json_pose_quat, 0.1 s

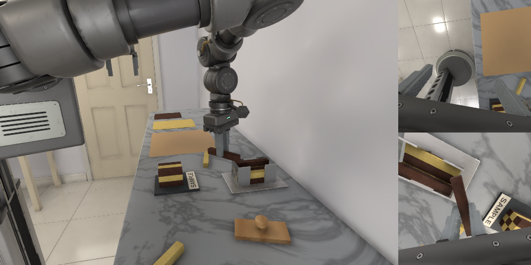R 488 -165 98, 3 -2 -100, -94 -33 -2, 16. L 323 343 323, 0 0 -100, 76 -65 0, 110. Base. Camera 138 -667 352, 45 84 -30, 87 -49 -3
{"right": {"position": [0.488, -0.165, 0.098], "rotation": [0.001, -0.815, 0.579, -0.015], "gripper": 0.016}, "left": {"position": [0.323, 0.343, 0.323], "rotation": [0.000, 0.907, 0.421, -0.002], "gripper": 0.110}, "base": [0.000, 0.000, 0.000]}

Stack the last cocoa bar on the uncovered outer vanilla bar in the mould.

{"right": {"position": [0.501, -0.179, 0.103], "rotation": [0.002, -0.860, 0.510, -0.019], "gripper": 0.011}, "left": {"position": [0.323, 0.343, 0.324]}}
